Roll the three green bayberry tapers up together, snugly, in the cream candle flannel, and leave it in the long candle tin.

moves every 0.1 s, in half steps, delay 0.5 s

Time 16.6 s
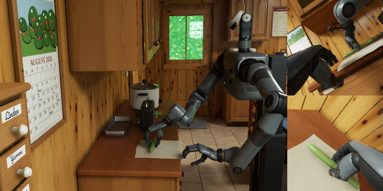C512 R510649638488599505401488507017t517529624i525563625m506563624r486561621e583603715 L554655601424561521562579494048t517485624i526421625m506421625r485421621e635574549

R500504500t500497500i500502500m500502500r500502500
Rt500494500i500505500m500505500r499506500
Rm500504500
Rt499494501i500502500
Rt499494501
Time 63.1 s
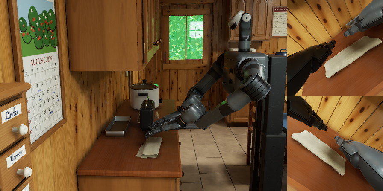C512 R530640655480598492402481505027t559603574i533640600m506653602r478644597e586603746 L526640621484598513596519479029t559397574i533357597m506347602r478356597e610558548

R476524504 L474522505500500503500
R459516506i500502497 L459512506
R445514509 L448510506
R440516510i500502497m500500499r500497503 L440510507m500502502r500502503
R440514510i500501498r500497503e480486494 L442506506r500502503
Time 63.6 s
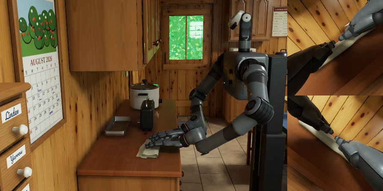C512 R528659653460592494408460500027t558603574i533640600m506654601r478644597e588606742 L524660623464592516589539476028t558397574i533357597m506347602r478356597e617584554

R445510511i500501497m500500499e479484495 L448502506i500502502r500501501
R463492508i500501497m500500498r500501500e484486501 L465486503m500499499
R486476505500500494500i500501497m500501497r500501499 L487472501m500499499
R523476498i500501497m500501498 L523472498r500499499
R554488493i500501498r500501498 L555486494i500499499e528476474
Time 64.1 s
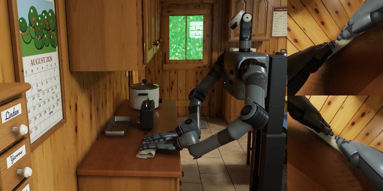C512 R518662654457590495410457500030t558603574i533644595m506655600r478645596e586605740 L514664625462591517588542476029t558397574i533356595m506347601r478355596e613590560

R557504493m500501498r500501498 L557502493
R536514494 L536514494
R503520500i500501498r500502497 L501522499
R476522504r500502497 L473522504
R456520506r500501498e485490490 L455514507
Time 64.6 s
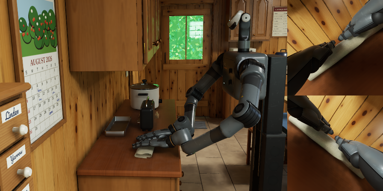C512 R512660655459591494409459500028t558603574i533644596m506652603r478643599e583603741 L508660625463591516588541476028t558397574i533358597m506347601r478356597e608587559

R447518509m500502497r500502497e479486490 L449512507m500501501r500501502
R443518510 L445510506i500501501r500502503
R443516510i500502497m500502496r500501497 L445506506
R452502507m500502496r500501496 L455496505
R467490506i500501497m500502496 L469484502r500502502
